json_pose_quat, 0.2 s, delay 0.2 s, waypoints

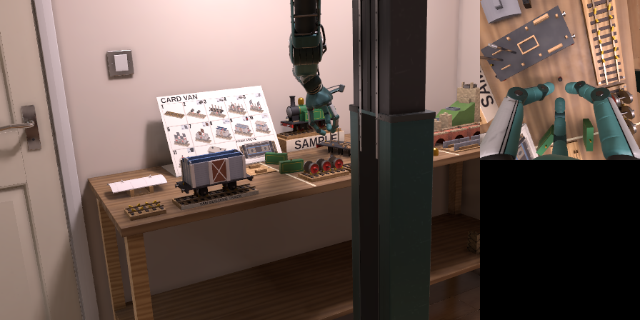R -151 -505 116, -28 0 -96, 49 86 -14, 22, tips 0 -20 153, 17 10 152, -17 10 153. Base. Camera 448 1103 436, -16 -96 -24, -98 18 -7
{"arm": {"position": [-0.151, -0.505, 0.116], "rotation": [0.136, -0.260, -0.955, 0.036], "gripper": 0.022, "thumb": [0.000, -0.020, 0.153], "index": [0.017, 0.010, 0.152], "middle": [-0.017, 0.010, 0.153]}, "base": [0.000, 0.000, 0.000]}

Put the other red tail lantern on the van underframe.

{"arm": {"position": [-0.150, -0.505, 0.085], "rotation": [0.133, -0.263, -0.955, 0.035], "thumb": [0.000, -0.019, 0.153], "index": [0.016, 0.009, 0.153], "middle": [-0.016, 0.009, 0.153]}}
